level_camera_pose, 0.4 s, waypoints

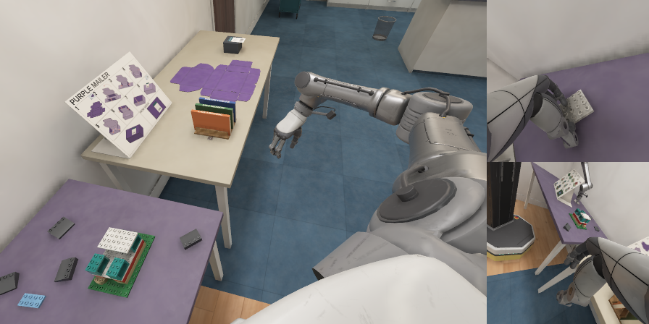R 157 615 599, 0 100 0, -84 0 -54, 57, tips 13 14 134, 25 87 136, 7 88 135, -11 43 71. L -736 771 -137, -9 100 -5, 84 10 53, 24, tips 15 -23 122, 17 -78 123, 7 -47 80, -11 -43 71. Base. Camera 779, 0 75 66, 100 0 0
R539654400500600500416500446057t500500500i500500500m500500500r500500500 L316693216491600495584510553024t500500500i500500500m500500500r500500500 B500500500

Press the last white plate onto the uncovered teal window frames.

L316693216492600495584509553007t501492498i501508498m500500497r500500497
